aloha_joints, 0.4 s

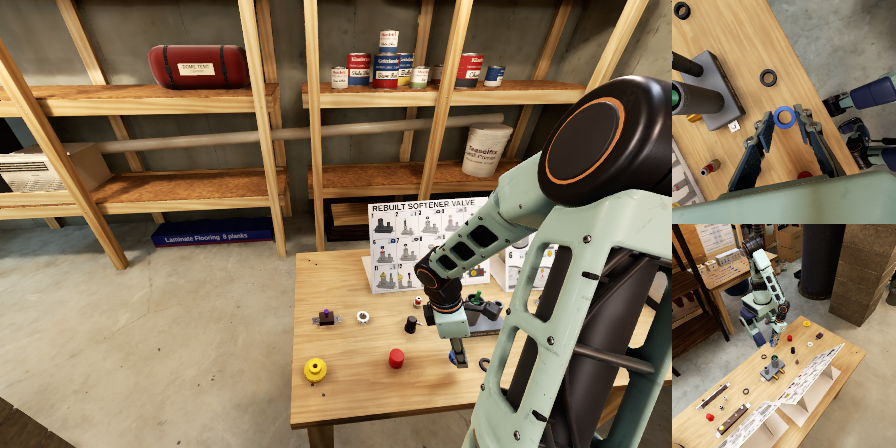R joints 41 25 28 131 -56 41 -45, 350 -199 78, -8 -36 -93, -97 22 0, 36. Torso joints 301. Base. Camera 8 128 696, 83 -7 -56, -8 -100 0
[0.710, 0.434, 0.481, 2.282, -0.973, 0.713, -0.781, 0.26, 0.301, 0.000, 0.000, 0.000]

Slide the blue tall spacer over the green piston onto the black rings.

[0.907, 0.342, 0.621, 2.122, -0.827, 0.774, -1.344, 0.00, 0.301, 0.000, 0.000, 0.000]
